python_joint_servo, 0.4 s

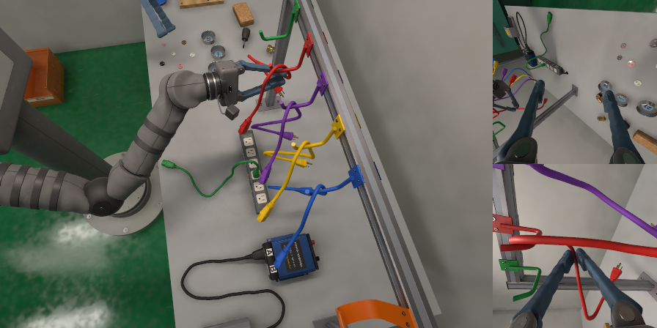R joints 56 9 -42 84 16 -58 -56, 814 -15 347, 96 24 -14, -4 -37 -93, 6. L joints 60 83 -60 126 -98 57 -148, 489 265 232, 44 -55 -71, 1 79 -61, 124. Camera 685 -451 910, 5 34 -94, 100 -6 3
right.servo_j([0.982, 0.161, -0.725, 1.470, 0.282, -1.018, -0.985])
right.gripper.move(0.006)
left.servo_j([1.056, 1.446, -1.044, 2.194, -1.714, 0.987, -2.581])
left.gripper.move(0.124)

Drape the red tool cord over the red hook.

right.servo_j([0.956, 0.176, -0.730, 1.467, 0.260, -0.980, -0.982])
right.gripper.move(0.000)
left.servo_j([1.056, 1.445, -1.044, 2.193, -1.715, 0.988, -2.580])
